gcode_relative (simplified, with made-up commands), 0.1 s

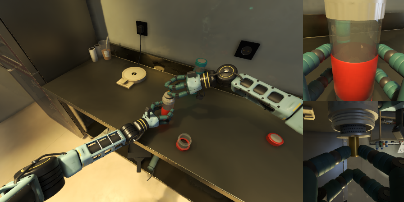R 570 -125 205, 28 86 -42, -95 31 1, 5, tips 18 -10 129, 19 12 130, -19 3 131, -19 -6 130. L 566 -123 72, 56 -83 0, -83 -56 0, 50, tips 19 34 131, 19 -32 131, -19 -32 131, -19 34 131. Base. Camera 133 -9 588, 69 -6 -72, -9 -100 0

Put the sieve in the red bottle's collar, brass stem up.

T1 G91 G1 X-0.4 Y-0.4 Z-4.7 A0.0 B0.0 C0.0 S0.0
T2 G91 G1 X0.0 Y0.0 Z0.0 A0.0 B0.0 C0.0 S35.1
